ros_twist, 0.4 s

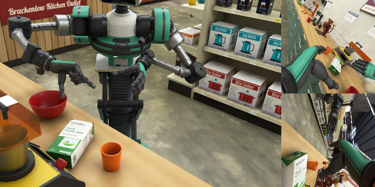R 588 -162 175, 69 42 -59, -43 89 14, 72, tips 14 -12 123, 16 106 124, 6 44 74, -10 40 66, -22 40 59. L 481 2 168, 51 -83 -21, -85 -52 0, 96, tips 15 22 118, 21 -116 118, 4 -116 119, -13 -117 115, -28 -113 96. Camera 1513 -24 670, -88 9 -48, 7 100 5

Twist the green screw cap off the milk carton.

right_twist: {linear: {x: 0.040, y: 0.002, z: -0.048}, angular: {x: -0.14, y: 0.28, z: -0.64}}
right_gripper: {position: 0.072}
right_thumb: {thumb_x: 0.003, thumb_y: 0.002, thumb_z: 0.000}
right_index: {index_x: 0.000, index_y: 0.000, index_z: 0.000}
right_middle: {middle_x: 0.000, middle_y: 0.000, middle_z: 0.000}
right_ring: {ring_x: 0.000, ring_y: 0.000, ring_z: 0.000}
right_little: {little_x: 0.000, little_y: 0.000, little_z: 0.000}
left_twist: {linear: {x: -0.001, y: 0.002, z: 0.000}, angular: {x: 0.00, y: 0.00, z: 0.00}}
left_gripper: {position: 0.096}
left_thumb: {thumb_x: 0.000, thumb_y: 0.000, thumb_z: 0.000}
left_index: {index_x: 0.000, index_y: 0.000, index_z: 0.000}
left_middle: {middle_x: 0.000, middle_y: 0.000, middle_z: 0.000}
left_ring: {ring_x: 0.000, ring_y: 0.000, ring_z: 0.000}
left_little: {little_x: 0.000, little_y: 0.000, little_z: 0.000}
